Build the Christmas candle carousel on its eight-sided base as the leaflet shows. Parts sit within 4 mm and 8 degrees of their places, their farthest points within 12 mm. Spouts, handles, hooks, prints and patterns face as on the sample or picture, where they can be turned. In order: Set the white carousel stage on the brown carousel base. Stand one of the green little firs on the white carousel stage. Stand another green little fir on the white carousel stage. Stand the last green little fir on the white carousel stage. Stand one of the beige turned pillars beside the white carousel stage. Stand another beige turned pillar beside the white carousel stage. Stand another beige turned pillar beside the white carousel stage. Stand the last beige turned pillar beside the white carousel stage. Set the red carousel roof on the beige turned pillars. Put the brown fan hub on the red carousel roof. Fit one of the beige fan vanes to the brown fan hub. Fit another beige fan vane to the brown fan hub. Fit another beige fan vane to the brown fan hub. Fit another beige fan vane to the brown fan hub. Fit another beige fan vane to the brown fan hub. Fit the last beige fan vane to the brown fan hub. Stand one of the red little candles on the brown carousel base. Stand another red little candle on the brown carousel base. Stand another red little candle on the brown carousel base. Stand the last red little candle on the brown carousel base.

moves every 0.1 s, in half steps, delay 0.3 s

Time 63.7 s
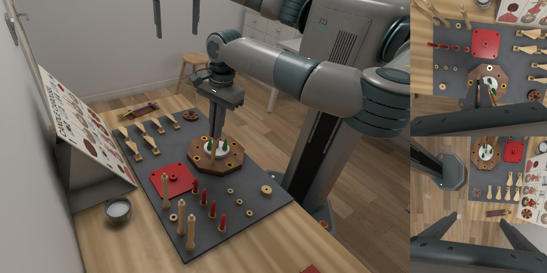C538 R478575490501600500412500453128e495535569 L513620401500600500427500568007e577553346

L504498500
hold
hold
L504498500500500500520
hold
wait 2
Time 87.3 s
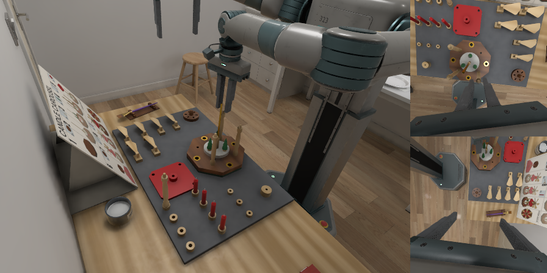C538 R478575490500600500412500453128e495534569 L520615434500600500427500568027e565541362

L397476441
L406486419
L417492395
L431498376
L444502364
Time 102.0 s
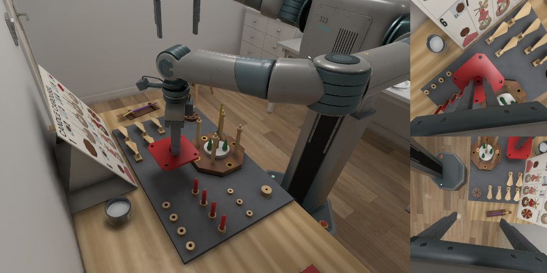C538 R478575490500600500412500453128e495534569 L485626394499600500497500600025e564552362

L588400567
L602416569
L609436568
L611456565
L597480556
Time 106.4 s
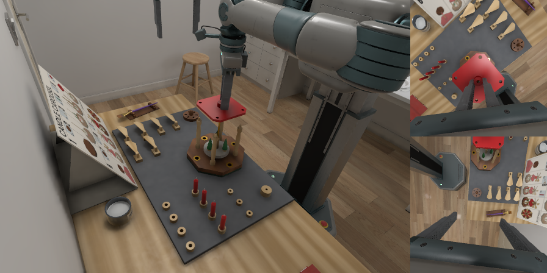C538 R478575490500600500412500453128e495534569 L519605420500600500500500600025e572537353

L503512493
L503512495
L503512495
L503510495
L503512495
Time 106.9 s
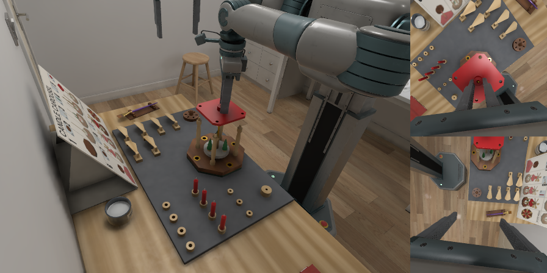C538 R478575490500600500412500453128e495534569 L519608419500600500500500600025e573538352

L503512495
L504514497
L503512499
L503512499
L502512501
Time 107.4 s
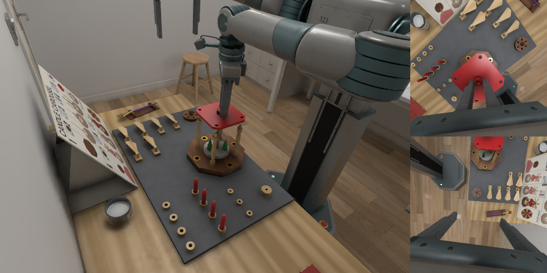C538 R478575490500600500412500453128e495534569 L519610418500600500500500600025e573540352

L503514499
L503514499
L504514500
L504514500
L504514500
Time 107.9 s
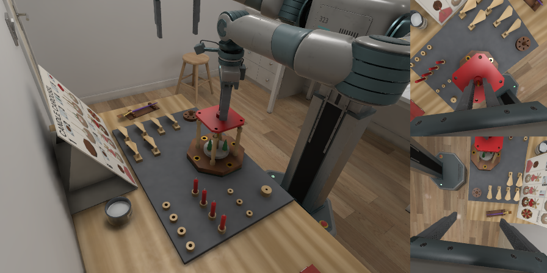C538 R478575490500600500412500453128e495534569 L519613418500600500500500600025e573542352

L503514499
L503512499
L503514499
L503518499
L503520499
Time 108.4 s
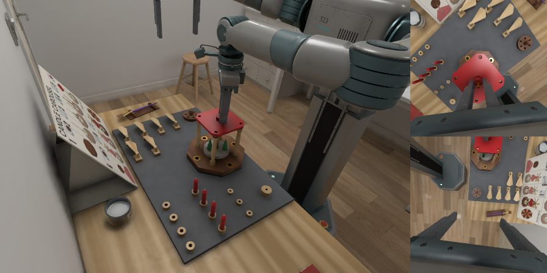C538 R478575490500600500412500453128e495534569 L519616418500600500500500600025e573544351

L503520499
L504520500
L504524497
L504528497
L504534497
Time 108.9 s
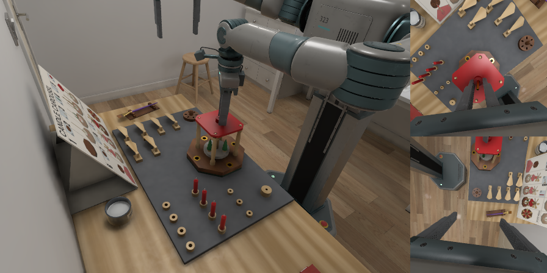C538 R478575490500600500412500453128e495534569 L519618418499600499500501600025e572545352

L503538499
L503542499
L503546499
L503500499
hold
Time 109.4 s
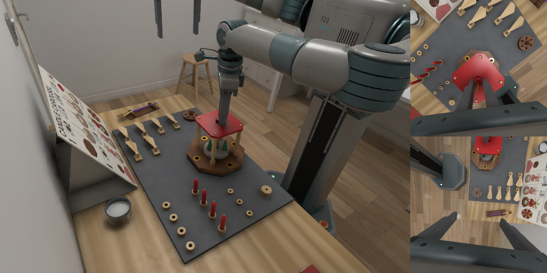C538 R478575490500600500412500453128e495534569 L519618418500600500500500600025e572546352

hold
hold
hold
hold
R504498500 L505498498
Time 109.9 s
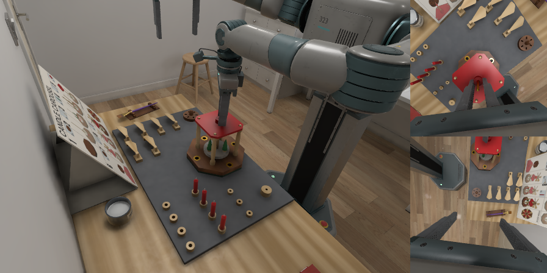C538 R477576490501600500412500453128e495534569 L519618418500600500500500600025e572546352

hold
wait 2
R504498500500500500460 L503498499499500502520
R504498500500500500460
R503498499500500500460
R503498499500500500460
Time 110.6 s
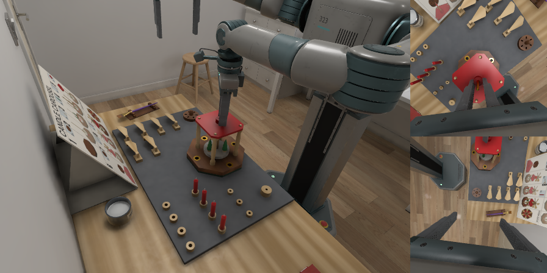C538 R478575490500600500412500453128e495534569 L519618418500600500500500600025e572546351

R503498499500500500465
hold
R505500498 L504496500
R509512495 L504482500
R514530489 L504462500
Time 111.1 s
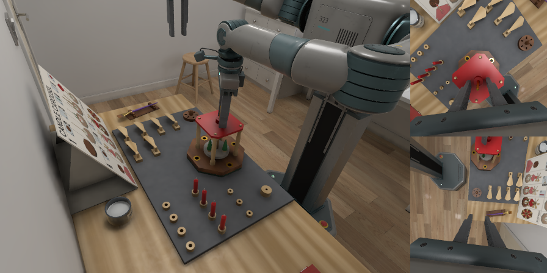C538 R478575490501600500412500453035e495534569 L519618418499600500500500600045e572545351

R521560484 L503440499
R526586479 L503426499
R529606476 L503422499
R530620475 L507428495501502498500
R531626473e490546488 L516438481501504498500
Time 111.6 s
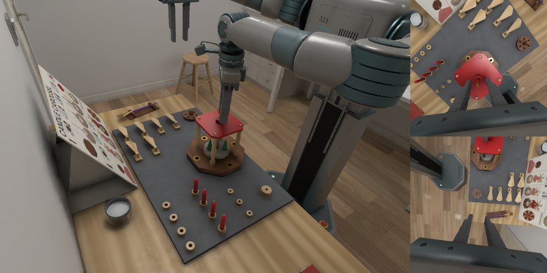C538 R480581489501600500412500453035e495536569 L519613418499600500500500600045e573543351

R534628472 L528448465500508500500
R535628470 L543458443500518500500
R536628471 L556464425500528500500
R537626469499500502500 L567470408500538500500
R536626471 L575476396498544499500
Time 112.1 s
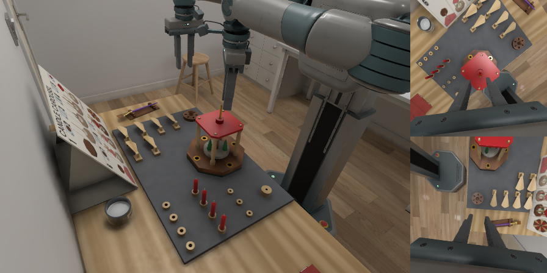C538 R485605484501600500412501453035e493545568 L521600415499600500503500600045e575535350

R535620473e489552468 L577482391498548499500
R528612478 L581486388499548497500
R521590484 L581492388499548497500
R513568491 L582500386501548498500e614518435
R509540495 L579508387500550500500e618522439
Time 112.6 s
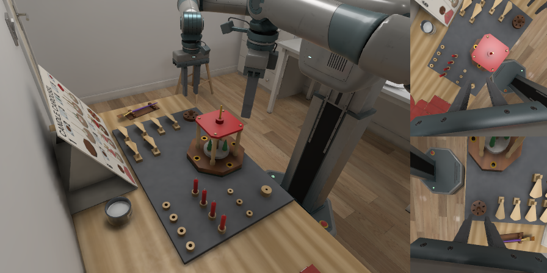C538 R491631478500600500412500453035e491556563 L534595396499600500529501596045e591534336

L579516387498550499500e617528446
L578524389498550499500e616530454
L576530388498548499500
L575534392498548499500
L571534394498546499500
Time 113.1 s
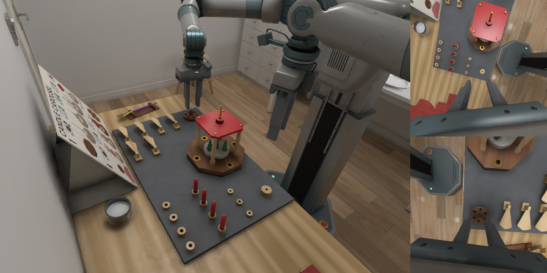C538 R493642476500600500412500453035e490562561 L549596374499600500559500580045e614538323

L567532403498540499500
L561528412498532499500
L550520429
L538514445500512500500
L525506467
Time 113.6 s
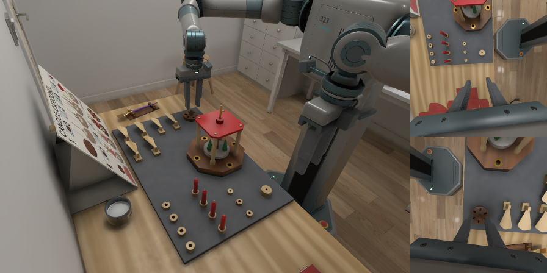C538 R493642476500600500412500453035e490562561 L563602352499600500581501558045e637545316

hold
L506500496498500499500
hold
hold
hold
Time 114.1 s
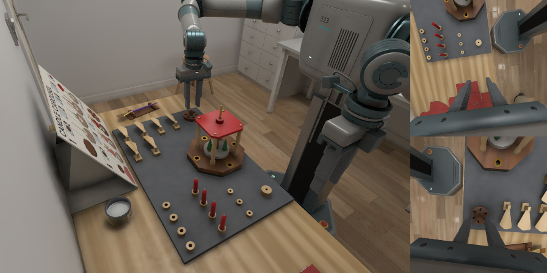C538 R493642476500600500412500453035e490562561 L569605343499600500585501552045e649548315

hold
hold
R501498503
R498498504 L500498504
hold
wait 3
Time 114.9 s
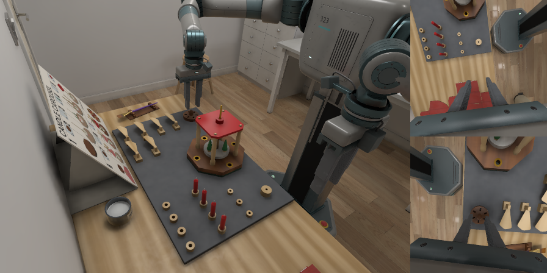C538 R493642476500600500412500453035e490562561 L569605343500600499585501553045e649548315

R499510502
R497522501
R497536501
R497542501
R499542502
R501536503
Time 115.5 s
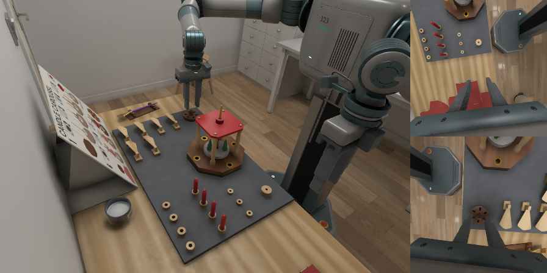C538 R493643477500600500412500453035e490563561 L569605344500600499585501553045e648548315

R501524503
hold
R502504501500500500500
hold
hold
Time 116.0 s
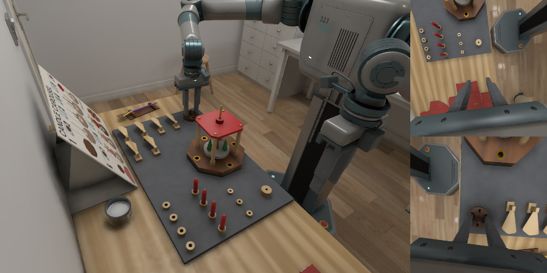C538 R492651477500600500412500453035e490566560 L569605344500600499585501553045e648548315

R502498501500500500464
hold
hold
hold
R502496501
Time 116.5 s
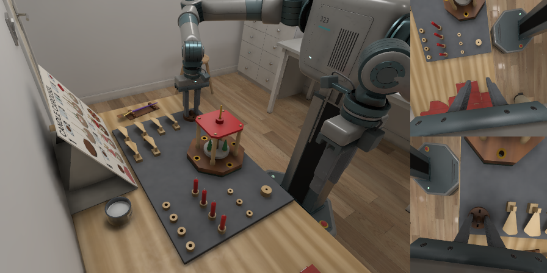C538 R492652477500600500412500453033e490567560 L569605344500600499585501553045e648548315

R501484498
R503468493
R510444480
R517426464
R524408445502498501500e477456442
R531396431502496501500
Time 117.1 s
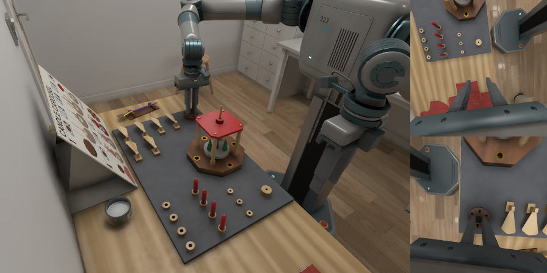C538 R492650476500600500412500453016e490566560 L569605344500600499585501553045e648548315

R535392424
R537390420500496500500
R536392417500496500500 L502498501
R537392415
R540396413500496500500
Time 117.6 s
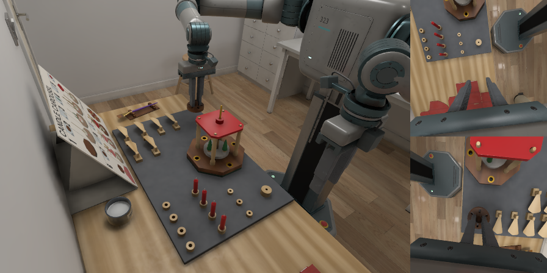C538 R497631464500600501412500452016e486558549 L569605344500600499585501553045e648548315

R541398411501496498500
R544402406e499442393
R543408401498496499500e506440387
R545416397498496499500
R548426397
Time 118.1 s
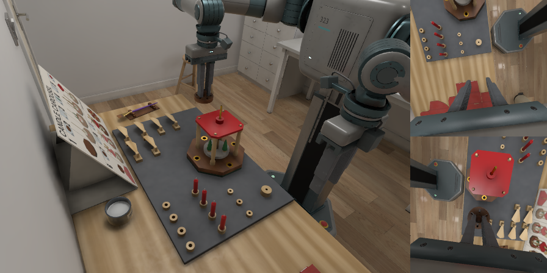C538 R504612449500600501413500450016e483548530 L569605344500600499585501553045e648548315

R547440398
R543458407499498502500
R533482427
R524506450
R515522474
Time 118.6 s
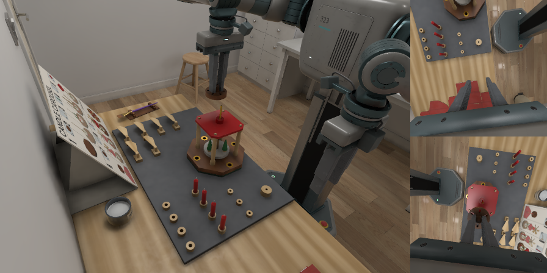C538 R513595426501600501415501448016e486537508 L569605343500600499585501553045e648548315

R507528490498500499500
R503520499
hold
R501502503
hold
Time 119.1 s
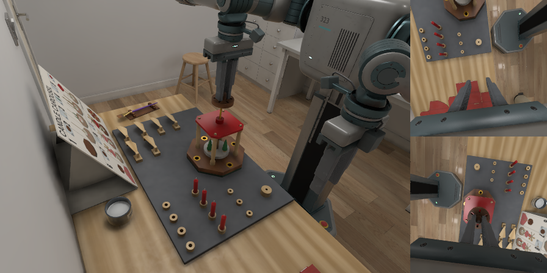C538 R517596417500600501415500448016e488537496 L569605343500600499585501553045e648548315

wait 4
R500498504
hold
hold
R500498504
hold
hold
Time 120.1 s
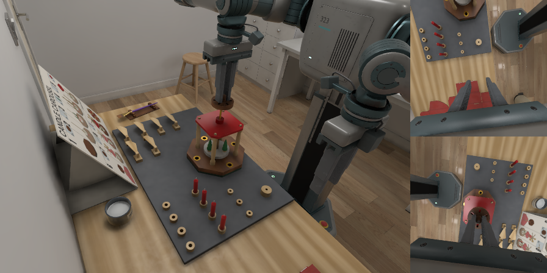C538 R517598417500600500415500448016e488538497 L569605343500600499585501553045e648548315

R500500504
R498502504
R497506505
R498508504
R500512504
R501512503
R501512503
R501512503
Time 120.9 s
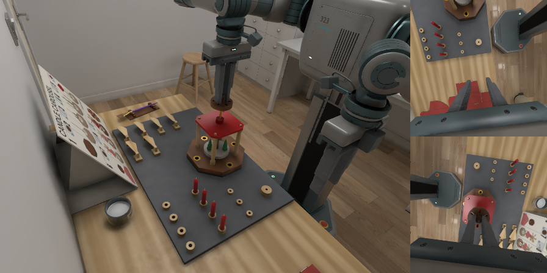C538 R516599418500600500415500448016e488538497 L569605343500600499585501553045e648548315

R502514505
R502514505
R502516505
R500518504
R500518504
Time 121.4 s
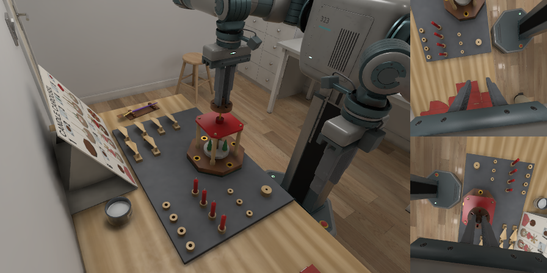C538 R517601418500600500415500448016e487540497 L569605343500600499585501553045e648548315

R501518503
R501518503
R503520504
R500520504
R500520504
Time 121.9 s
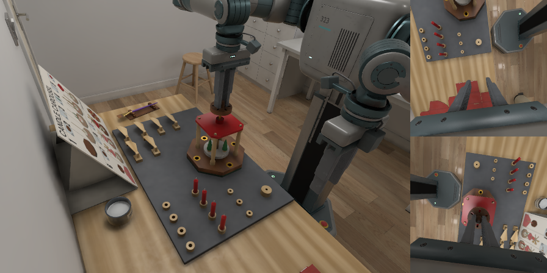C538 R517604418500600500415500448016e487541497 L569605343500600499585501553045e648548315

R500524504
R500528504
R500532504
R499500502500500500500
hold
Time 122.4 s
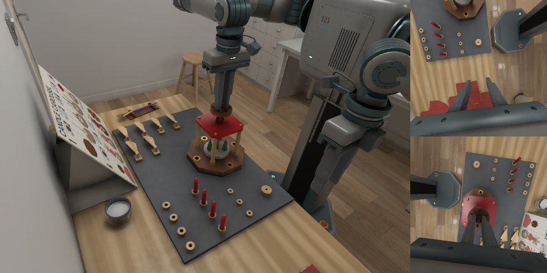C538 R517604418500600500415500448016e487542497 L569605344499600499585501553045e648548315

hold
hold
R502500505500500500500
hold
hold
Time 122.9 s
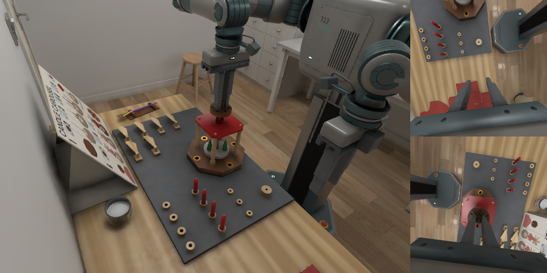C538 R516604417500600500415500448016e487542497 L569605343500600499585501553045e648548315

R502500505
hold
R503498504
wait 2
R501498503
hold
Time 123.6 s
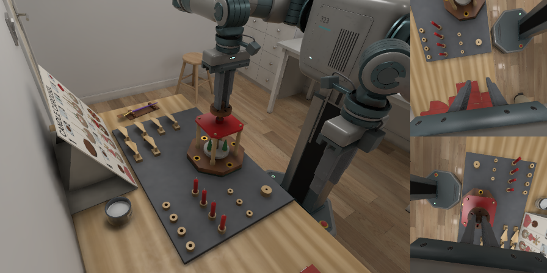C538 R517604418500600500415500448016e487542498 L569605343500600499585501553045e648548315

hold
R500498504500500500519
hold
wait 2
R501494503 L500500504
R501480503 L499502515
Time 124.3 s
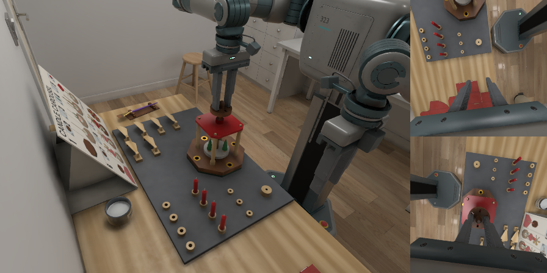C538 R517604418500600500415500448035e487542497 L569605343500600499585501553045e648548315

R501464503 L499504524
R496456509 L500496518
R488460516498500499500 L500488504
R469476532495500497500 L501478494
R450496549490500493500 L503480490
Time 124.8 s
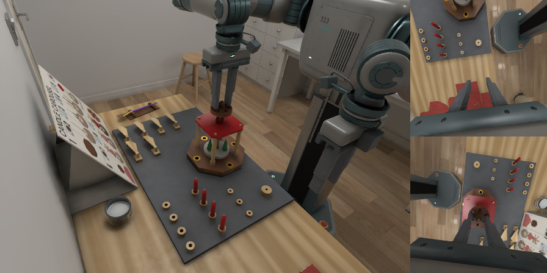C538 R517602418500600500415500448035e487541497 L569606345500600499585501553045e648548315

R427518563483500489500 L503494495501500498500
R412536566475500483500 L501508498
R399554558469500481500 L501512503
R391566543466500479500
R385578522466500479500
